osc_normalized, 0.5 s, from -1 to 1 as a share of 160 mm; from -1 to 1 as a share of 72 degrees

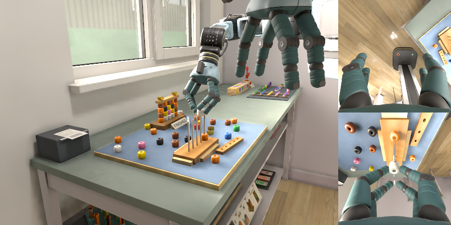R 436 -174 151, 33 33 -88, -71 71 0, 18, tips 19 -17 130, 19 17 131, -19 11 128, -19 -11 128. L 446 185 289, 0 0 -100, 0 -100 0, 112, tips 19 66 131, 19 -66 131, -19 -66 131, -19 66 131. Base. Camera 684 526 337, -21 -94 -26, -97 23 -4

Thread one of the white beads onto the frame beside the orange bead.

[0.015, 0.018, -0.303, -0.157, 0.164, 0.002, 0.95, 0.000, 0.000, 0.000, 0.000, 0.000, 0.000, 0.000, 0.000, 0.000, 0.000, 0.000, 0.000, 0.000, 0.000, 0.000, 0.000, 0.000, 0.000, -1.00, 0.000, 0.000, 0.000, 0.000, 0.000, 0.000, 0.000, 0.000, 0.000, 0.000, 0.000, 0.000, 0.000, 0.000, 0.000]
